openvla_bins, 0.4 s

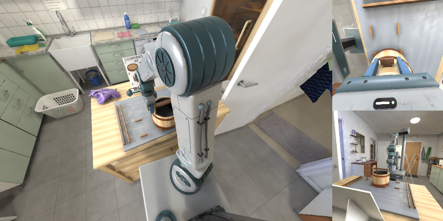R -97 -16 666, 0 63 78, -41 -71 57, 52. Base. Head -18 51. Camera 1548, 0 -63 -78

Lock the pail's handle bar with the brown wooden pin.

130 102 97 128 126 125 88 128 128 128 128 128
